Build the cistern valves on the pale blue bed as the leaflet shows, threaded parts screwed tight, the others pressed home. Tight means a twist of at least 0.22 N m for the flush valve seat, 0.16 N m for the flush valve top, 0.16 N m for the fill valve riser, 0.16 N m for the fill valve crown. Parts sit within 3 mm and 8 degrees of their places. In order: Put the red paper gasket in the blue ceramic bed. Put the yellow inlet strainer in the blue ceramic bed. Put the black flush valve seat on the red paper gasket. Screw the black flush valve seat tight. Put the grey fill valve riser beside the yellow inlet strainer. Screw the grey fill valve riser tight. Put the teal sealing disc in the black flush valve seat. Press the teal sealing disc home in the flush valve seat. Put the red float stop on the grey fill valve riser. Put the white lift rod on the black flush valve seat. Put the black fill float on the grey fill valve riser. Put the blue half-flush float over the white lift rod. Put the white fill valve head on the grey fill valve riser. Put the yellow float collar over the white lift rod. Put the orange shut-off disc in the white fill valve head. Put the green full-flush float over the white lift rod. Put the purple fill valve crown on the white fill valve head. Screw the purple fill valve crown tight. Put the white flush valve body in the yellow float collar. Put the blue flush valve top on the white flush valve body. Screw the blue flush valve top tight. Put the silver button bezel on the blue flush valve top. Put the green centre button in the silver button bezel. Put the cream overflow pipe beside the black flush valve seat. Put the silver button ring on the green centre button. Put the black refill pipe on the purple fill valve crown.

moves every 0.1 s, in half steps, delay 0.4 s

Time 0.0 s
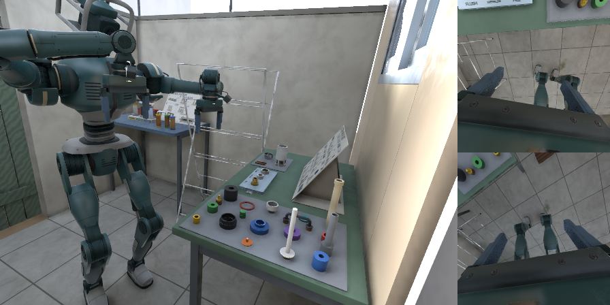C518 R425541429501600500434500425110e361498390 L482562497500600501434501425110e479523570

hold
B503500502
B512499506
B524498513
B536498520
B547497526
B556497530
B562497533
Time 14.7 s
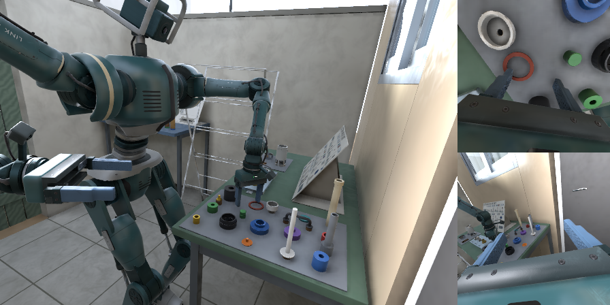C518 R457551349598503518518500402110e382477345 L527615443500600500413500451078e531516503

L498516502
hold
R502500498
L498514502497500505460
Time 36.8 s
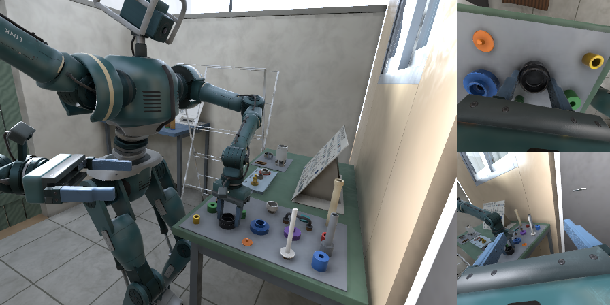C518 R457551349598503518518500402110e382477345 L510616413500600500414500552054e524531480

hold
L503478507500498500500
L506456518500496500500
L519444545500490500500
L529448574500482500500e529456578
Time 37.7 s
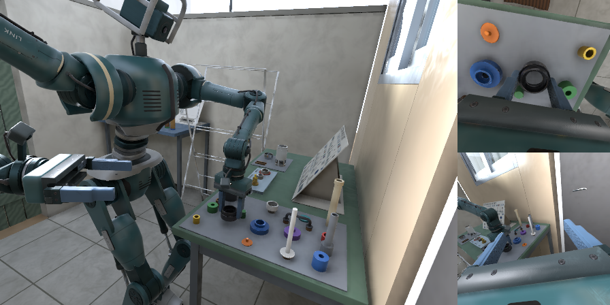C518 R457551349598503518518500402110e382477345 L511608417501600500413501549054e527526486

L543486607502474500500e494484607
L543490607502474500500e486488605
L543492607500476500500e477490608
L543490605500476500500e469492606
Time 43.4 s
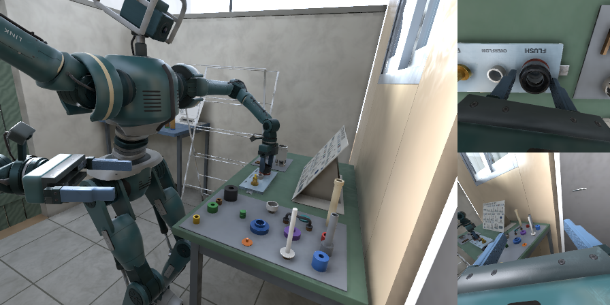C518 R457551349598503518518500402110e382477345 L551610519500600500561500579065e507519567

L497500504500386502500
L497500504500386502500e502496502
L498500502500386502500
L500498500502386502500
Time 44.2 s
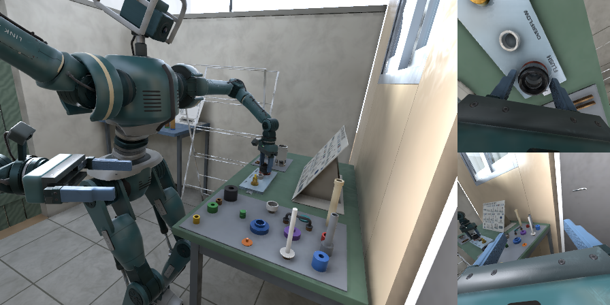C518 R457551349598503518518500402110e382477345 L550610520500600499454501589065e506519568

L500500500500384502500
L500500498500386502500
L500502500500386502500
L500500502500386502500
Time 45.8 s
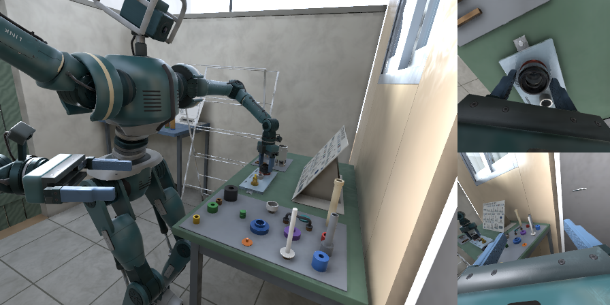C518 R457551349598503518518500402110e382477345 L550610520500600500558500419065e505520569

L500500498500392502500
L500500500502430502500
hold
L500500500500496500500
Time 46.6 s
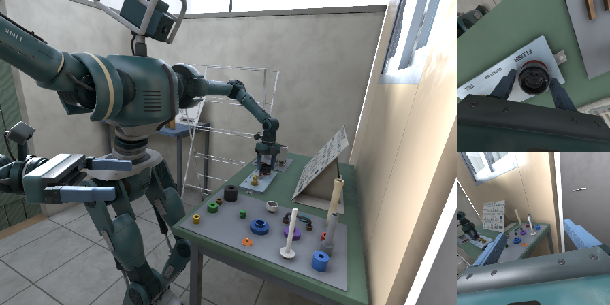C518 R457551349598503518518500402110e382477345 L550610520500600500592500538065e505520568

L500500500500502500490
L500500500500502500490
L500500500500508500490
L500500500500546498500
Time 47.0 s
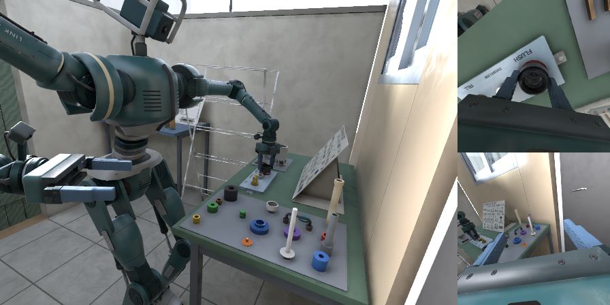C518 R457551349598503518518500402110e382477345 L551610520500600500592500539055e505520568

L500500500498588498500
L500500500498610498500
L500500500501612496500e502494500
L500500500501614496500
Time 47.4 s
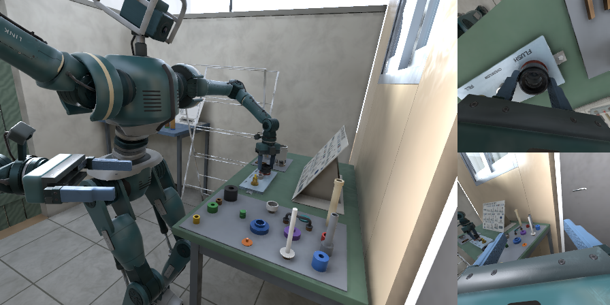C518 R457551349598503518518500402110e382477345 L551610520500600500593500536054e505520568

L500500500501616496500
L500500500499616496500
L500500500499614496500
L500500500498614498500e502496500
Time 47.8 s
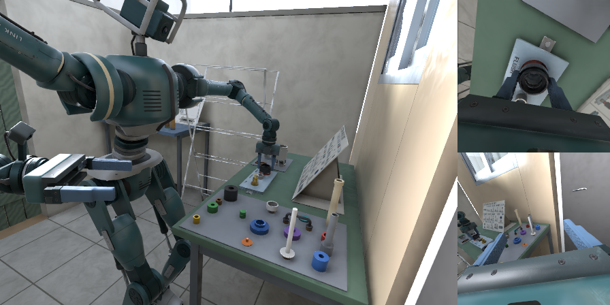C518 R457551349598503518518500402110e382477345 L551610520499600500595501467054e505520568

L500500500498614498500
L500500500498614498500
L500500500498616498500
L500500500498616498500
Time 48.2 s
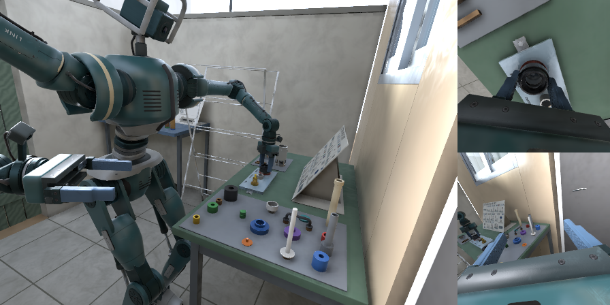C518 R457551349598503518518500402110e382477345 L551610520500600501540501408054e506520568

L500500500498614498500e500496502
L500500500498614498500
L500500500500616500500
L500500500500616498500
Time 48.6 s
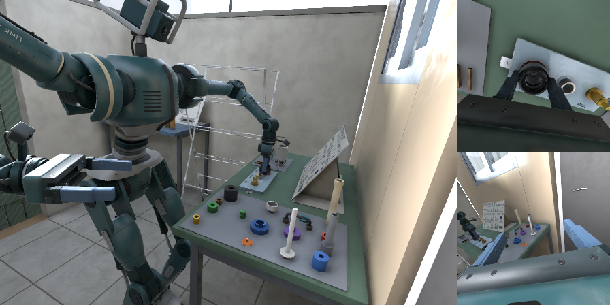C518 R457551349598503518518500402110e382477345 L551610520500600501460501409054e506520568

L500500500500614498500e502496500
L500500500500614498500
L500500500501616496500
L500502500499616496500
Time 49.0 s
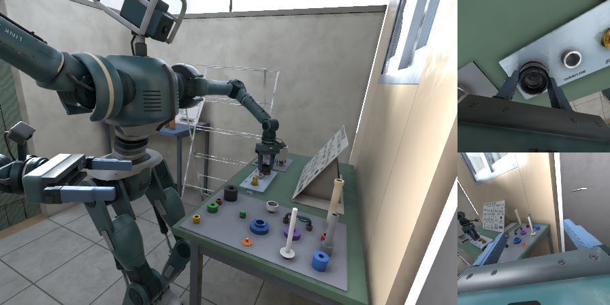C518 R457551349598503518518500402110e382477345 L551610520500600500405500468054e506520568

L500502500499614496500e502496500
L500502500499614496500
L500502500499614496500
L500502500499616496500
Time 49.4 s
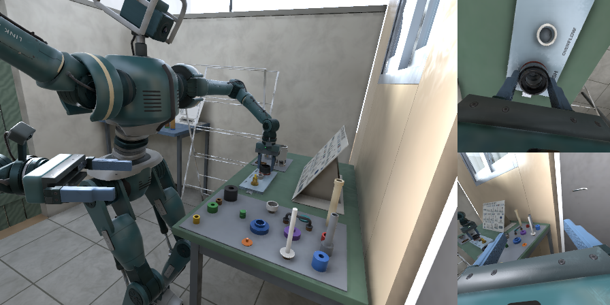C518 R457551349598503518518500402110e382477345 L551611520499600500412499548054e506520568

L500502500496616497500
L500502500496614497500e499496504
L500502500496606497500
L500500500496570499500
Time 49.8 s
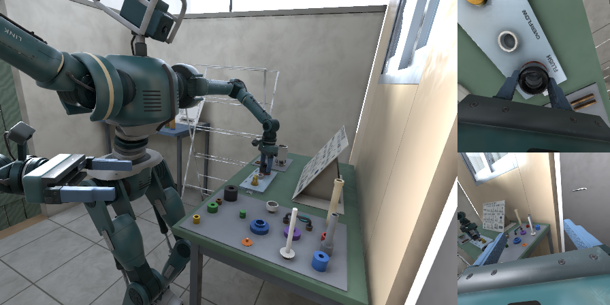C518 R457551349598503518518500402110e382477345 L551611520499600501475499597054e506519568

hold
hold
hold
L500500500498500500511
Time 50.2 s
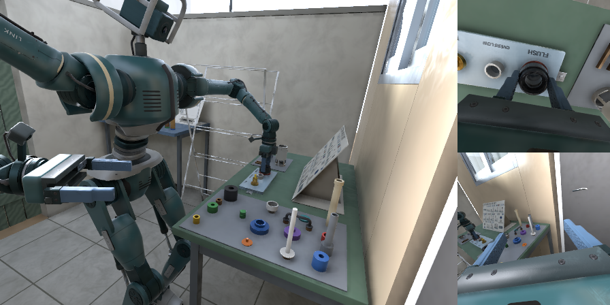C518 R457551349598503518518500402110e382477345 L551611520500600501553499585054e506519568

hold
hold
hold
L498500500500476502500
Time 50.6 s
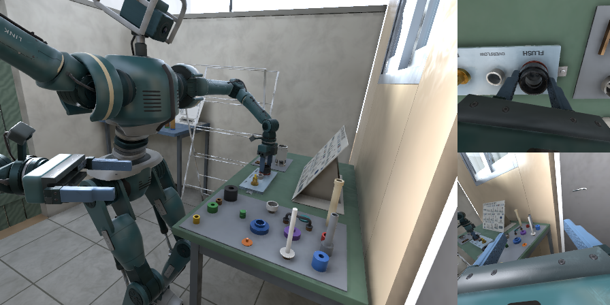C518 R457551349598503518518500402110e382477345 L551611520500600501563499578054e506519568

L498500500500432502500
L500500500500398502500
L502500498500386502500e504496499
L500500498500386502500
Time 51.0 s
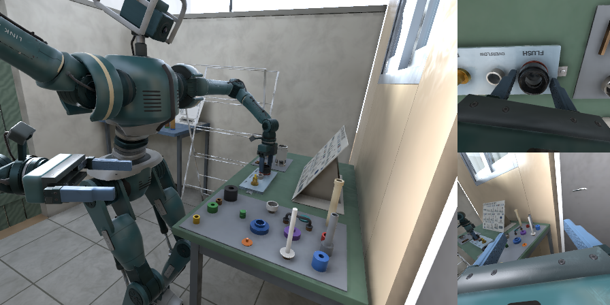C518 R457551349598503518518500402110e382477345 L551611520500600500562500578065e506519568

L500500498500386502500
L498500502500386502500
L500500500500386502500
L500500500500386502500e502498500
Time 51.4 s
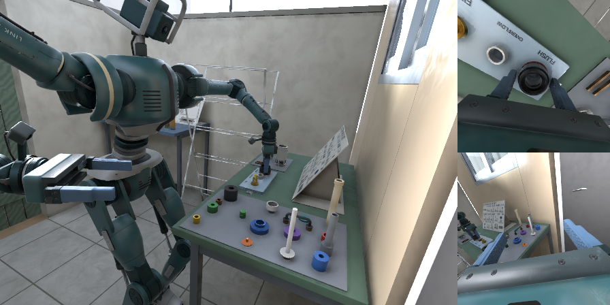C518 R457551349598503518518500402110e382477345 L551611520500600500496500600065e506519568

L502500500500386502500
L502498500500386502500
L500500500502386502500
L500502500502386502500
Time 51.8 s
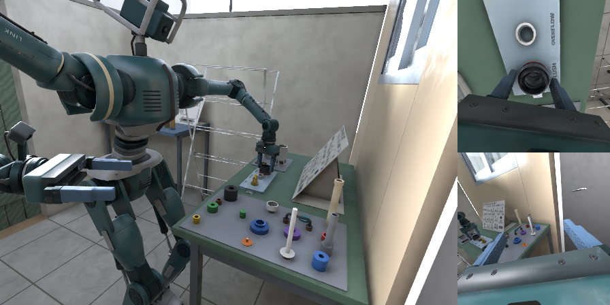C518 R457551349598503518518500402110e382477345 L550611520500600500424500565065e506520568

L500500500500386502500e502496500
L500500500500386502500
L500500498500386502500
L498502500500386502500
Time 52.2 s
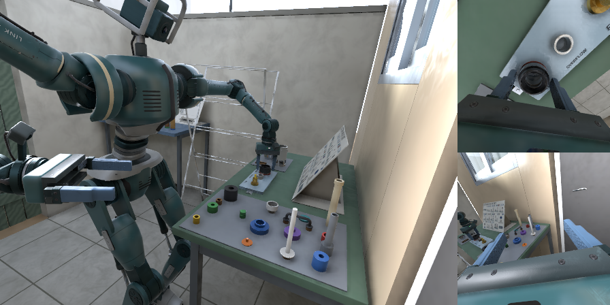C518 R457551349598503518518500402110e382477345 L551611520500600500401500489065e506520568

L500500500500386502500
L500498500500386502500e502496500
L500500500500386502500
L500500500500386502500
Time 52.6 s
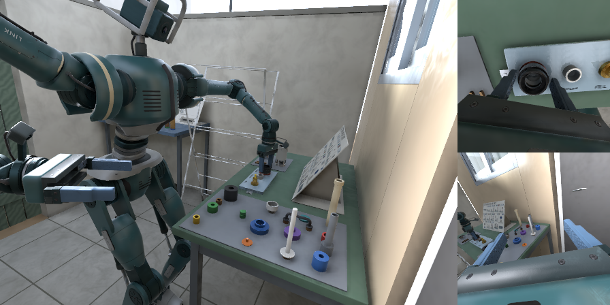C518 R457551349598503518518500402110e382477345 L551611520500600500441500420065e506520568

L498500502500386502500
L500500500500386502500
L500500500500386502500
L502500500500386502500e502494500
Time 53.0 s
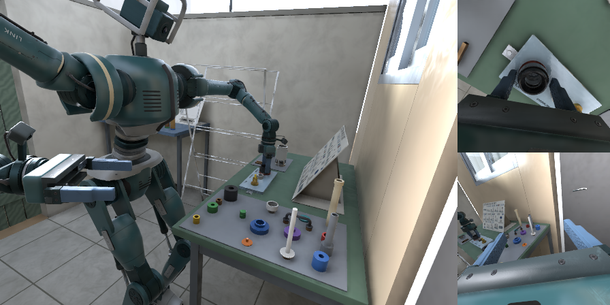C518 R457551349598503518518500402110e382477345 L551611520500600500518500402065e506520568

L500500500500386502500
L500500500500386502500
L498500500500386502500
L500500500500410502500
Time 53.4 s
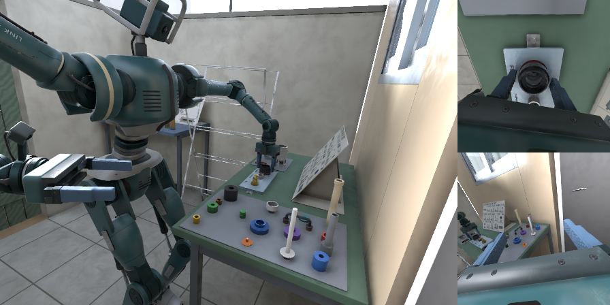C518 R457551349598503518518500402110e382477345 L550611520500600500585500447065e506521568

L500500500500454500500
hold
hold
L500500500500500500460
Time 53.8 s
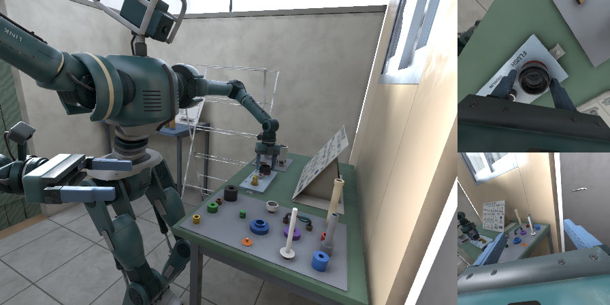C518 R457551349598503518518500402110e382477345 L550611520500600500597500524065e505520568

L500500500500500500460
L500500500500500500460
L500500500500500500460
L500500500500500500490
L500500500500500500490
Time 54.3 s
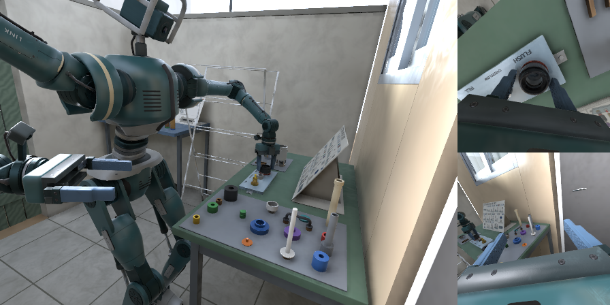C518 R457551349598503518518500402110e382477345 L550611520500600500593500536064e505521569

L500500500500524500490
L500500500500568500500
L500500500500602498500e505496497
L500500500500614498500
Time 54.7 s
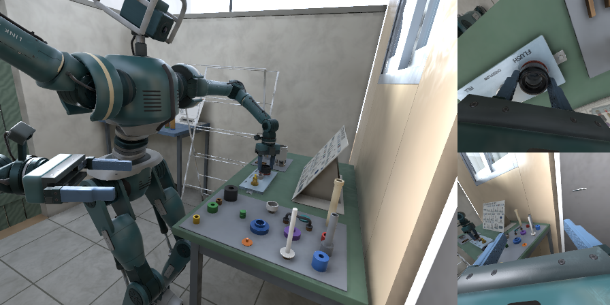C518 R457551349598503518518500402110e382477345 L551611520500600500593500536054e505521569

L500500500500614498500
L500500500501614496500
L500500500499614496500
L500500500499614496500e499492504
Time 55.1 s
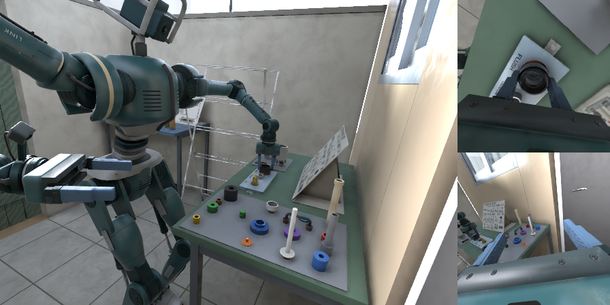C518 R457551349598503518518500402110e382477345 L551611520500600500599500485054e506520568

L500500500497614495500
L500500500497614495500
L500500500497614495500
L500500500496614497500
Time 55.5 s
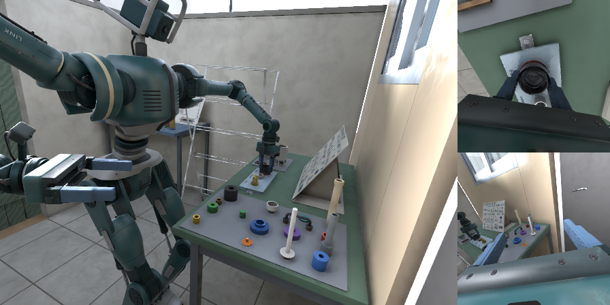C518 R457551349598503518518500402110e382477345 L550611520499600501556501417054e506521568

L500500500496614497500
L500500500496614497500e500496502
L500500500496614499500
L500500498498616500500
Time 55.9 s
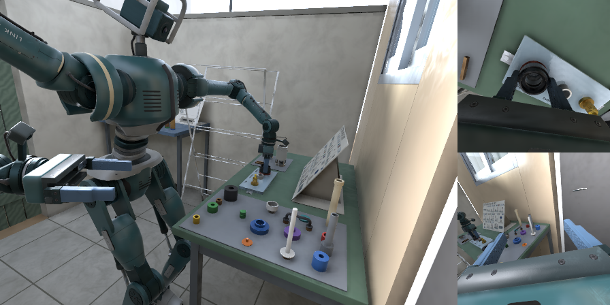C518 R457551349598503518518500402110e382477345 L550611520500600502478501402054e506520568

L500500500498614500500
L500500500498614500500
L500500500498614498500e502496500
L500500500498614498500
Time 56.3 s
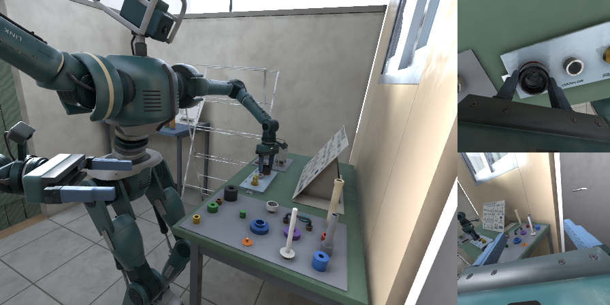C518 R457551349598503518518500402110e382477345 L551611520500600501413501450054e506520568

L500500498498614498500
L500500498498614498500
L500500500499616496500
L500500500499616496500e499494504
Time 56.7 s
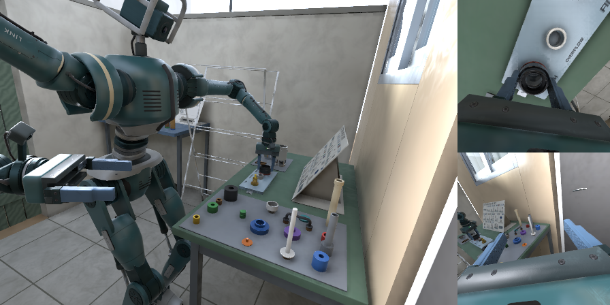C518 R457551349598503518518500402110e382477345 L551611520500600500404500529054e506520568

L500500500497614495500
L500500500497614495500
L500500500496614497500
L500500500496614497500
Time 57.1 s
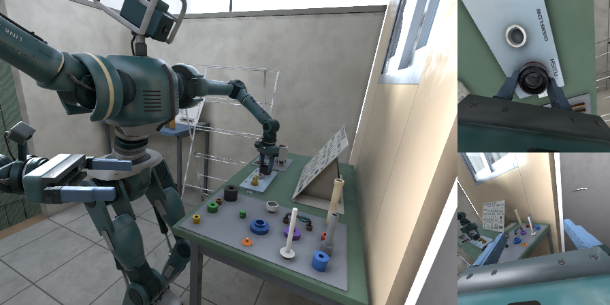C518 R457551349598503518518500402110e382477345 L551611520499600501457499590054e506520568

L500500500496590497500e500498502
L500500500496546499500
hold
hold
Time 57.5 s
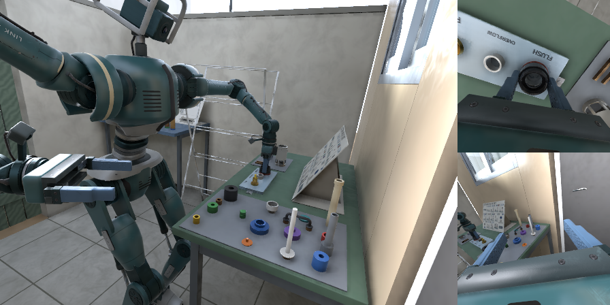C518 R457551349598503518518500402110e382477345 L551611520500600501537499593054e507519567

hold
L498500500498500500512
hold
hold
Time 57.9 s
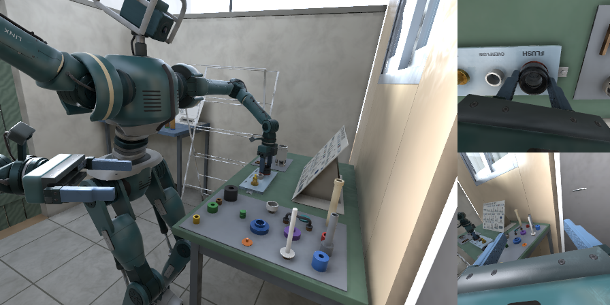C518 R457551349598503518518500402110e382477345 L551611520500600501563499578054e507519567

hold
L500500500500474502500
L500500500500432502500
L500500500500400502500
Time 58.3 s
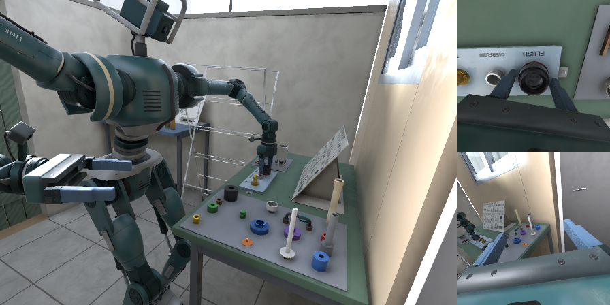C518 R457551349598503518518500402110e382477345 L550611520501600501563499578066e506519568

L500500500500388502500
L500500500500386502500e504496499
L500500500500386502500
L500500498500386502500
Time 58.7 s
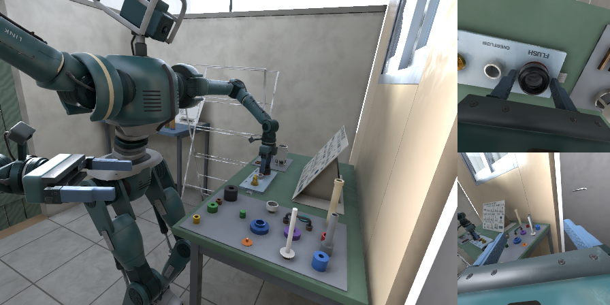C518 R457551349598503518518500402110e382477345 L550611520500600500536500593066e506519568

L500500500500386502500
L502500500500386502500
L500500500500386502500
L500500500500386502500e502496500
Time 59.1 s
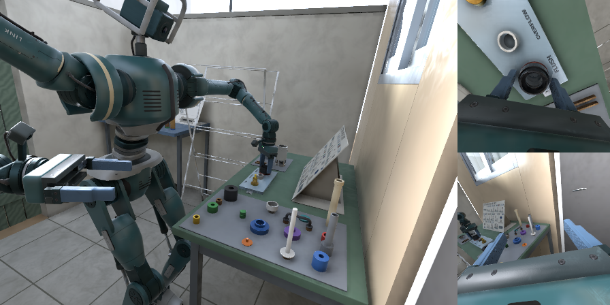C518 R457551349598503518518500402110e382477345 L550611520500600500456500590066e506519568

L500500500500386502500
L500500498500386502500
L498500500499384504500
L500500500499384504500
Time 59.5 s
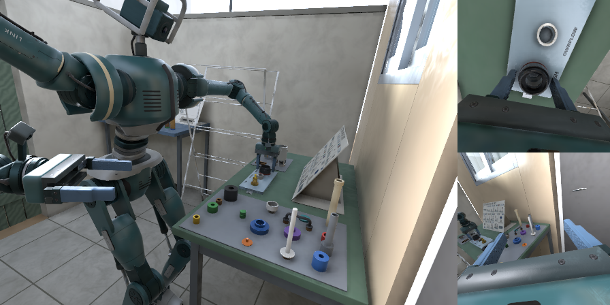C518 R457551349598503518518500402110e382477345 L551611520500600500404500529066e506520568

L502500500500386502500e502496500
L500500500502386502500
L500500500500386502500
L498500500500386502500
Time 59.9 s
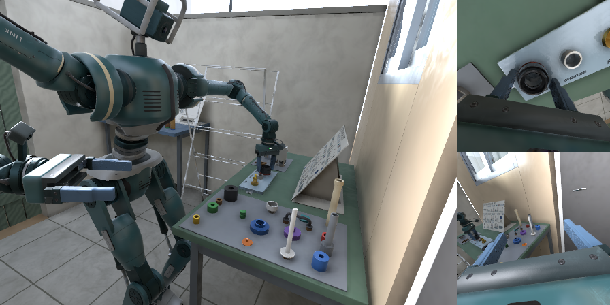C518 R457551349598503518518500402110e382477345 L550611520500600500414500449066e506520568

L500500500500386502500
L500500500500386502500e502500498
L500500500500386502500
L500500500500386502500
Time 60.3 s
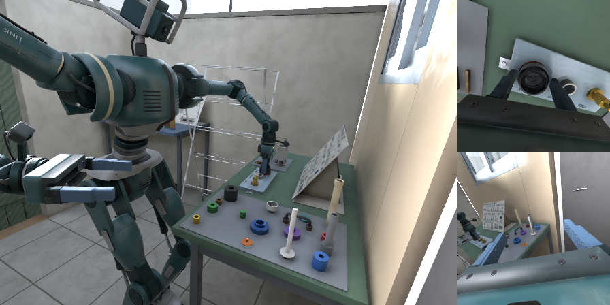C518 R457551349598503518518500402110e382477345 L550612520500600500478500402066e506520568

L500502502500386502500
L502500500500386502500e502496500
L500500500500386502500
L500498498500386502500
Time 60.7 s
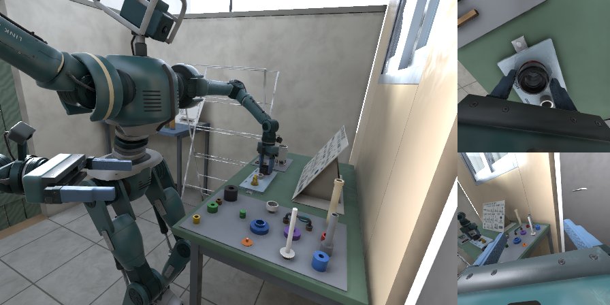C518 R457551349598503518518500402110e382477345 L550611520500600500557500418066e506520568

L498500500500386502500
L500500500500410502500
L500500500500454500500
hold
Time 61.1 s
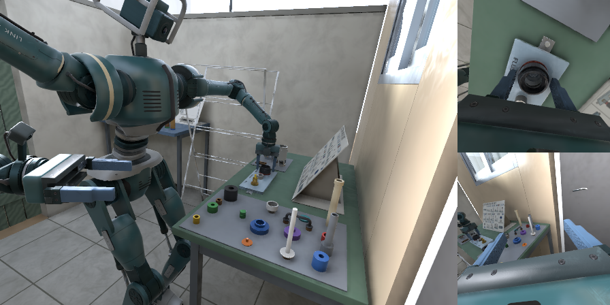C518 R457551349598503518518500402110e382477345 L551611520500600500599500486066e506520568

hold
L500500500500500500460
L500500500500500500460
L500500500500500500460
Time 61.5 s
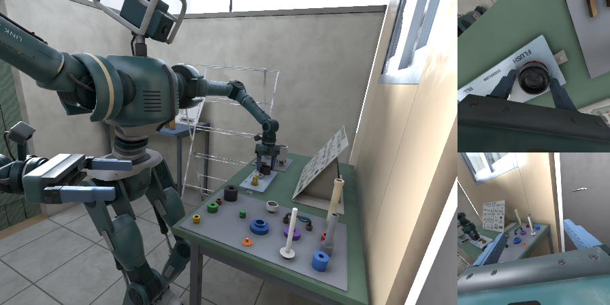C518 R457551349598503518518500402110e382477345 L550611520500600500593500536066e506521568

L500500500500502500490
L500500500500526500490
L500500500500568500490e505494497
L500500500500600498500
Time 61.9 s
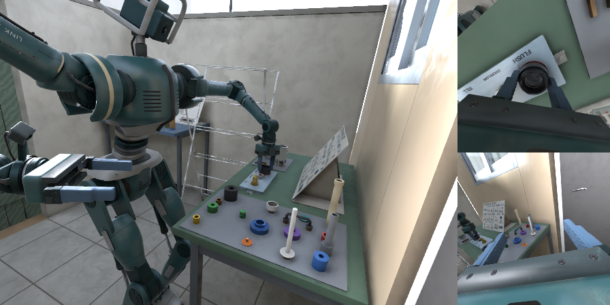C518 R457551349598503518518500402110e382477345 L551612520500600500593500536054e505521568

L500500500500610498500
L500500500500612498500
L500500500499614496500
L500500500499614496500e500496502
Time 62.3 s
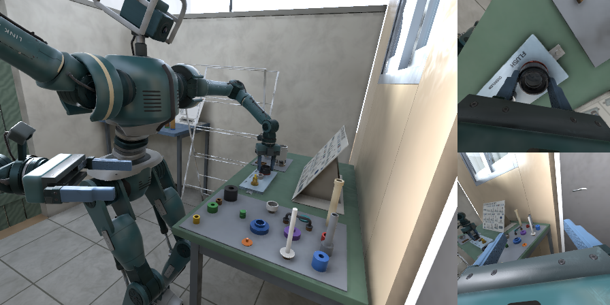C518 R457551349598503518518500402110e382477345 L551612520500600500600500505054e506521568

L500500500499612496500
L500500500497612495500
L500500500497614495500
L500500500497614495500e497498504
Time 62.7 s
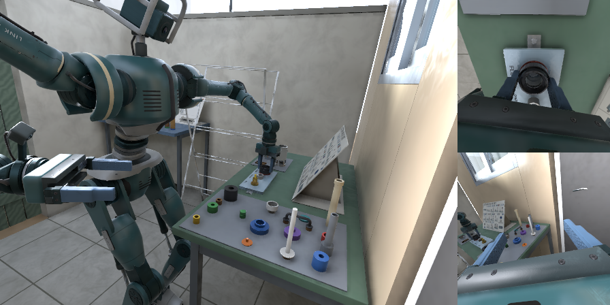C518 R457551349598503518518500402110e382477345 L550612520499600500573501431054e506521568

L500500500497612495500
L500500498496612497500
L500500498496612499500
L500500498496614499500e500496502
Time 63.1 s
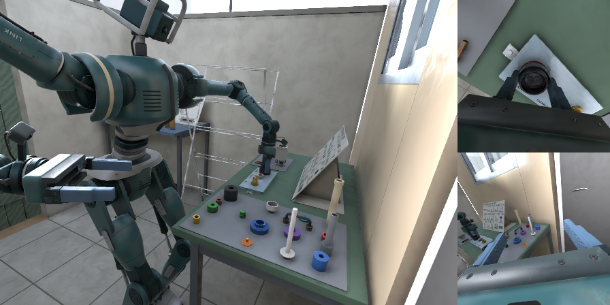C518 R457551349598503518518500402110e382477345 L550612520499600502500502400054e507520567

L500500500496614499500
L500500498496612499500
L500500498498612500500
L500500498498612498500e502496500
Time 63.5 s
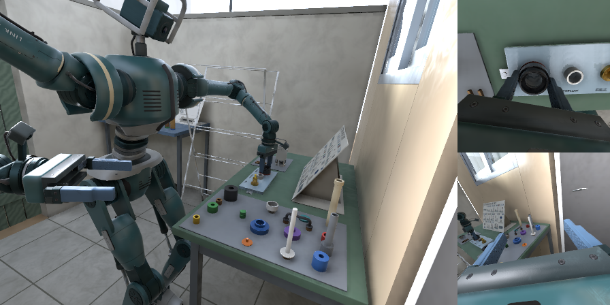C518 R457551349598503518518500402110e382477345 L550612520500600501428501431054e506520568

L500500498498614498500
L500500498498614498500
L500500498498612498500
L500500498498604498500
